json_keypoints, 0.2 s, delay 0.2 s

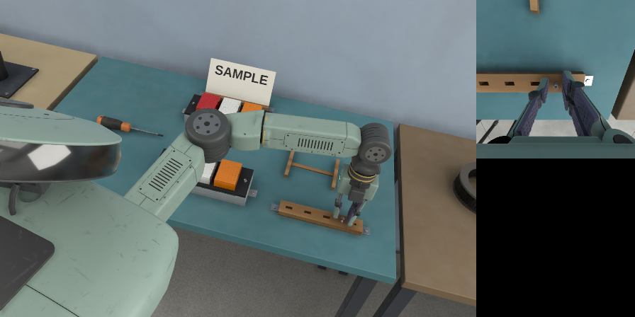R 712 -367 40, 0 0 -100, 20 -98 0, 24. Base. Camera -64 -344 894, 67 25 -70, 43 -90 10
{"arm": {"points": [712.4, -366.7, 159.9, 708.0, -345.1, 39.9, 716.8, -388.4, 39.9]}, "base": [0.0, 0.0, 0.000]}

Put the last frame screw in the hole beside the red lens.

{"arm": {"points": [712.4, -366.6, 160.1, 709.5, -353.0, 40.1, 715.1, -380.3, 40.1]}, "base": [0.2, -0.1, 0.000]}
